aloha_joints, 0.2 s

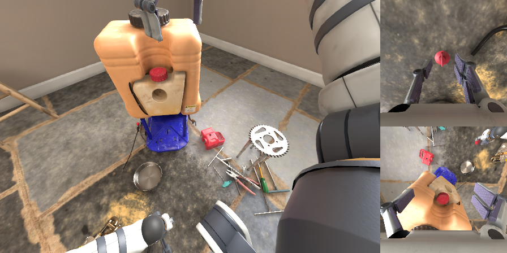R joints 170 50 89 88 -69 -114 42, 503 -285 641, 0 0 -100, 0 100 0, 120. L joints 100 9 52 90 43 56 -86, 297 41 52, 0 0 -100, 26 96 0, 51. Torso joints 20. Camera 234 -52 746, 42 -42 -81, -71 -70 0
[1.751, 0.162, 0.906, 1.578, 0.753, 0.976, -1.493, 0.42, 2.965, 0.876, 1.557, 1.527, -1.208, -1.995, 0.728, 1.00, 0.020]

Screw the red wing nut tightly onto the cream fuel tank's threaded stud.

[1.745, 0.157, 0.903, 1.561, 0.754, 0.966, -1.498, 0.19, 2.965, 0.876, 1.557, 1.527, -1.208, -1.995, 0.728, 1.00, 0.020]
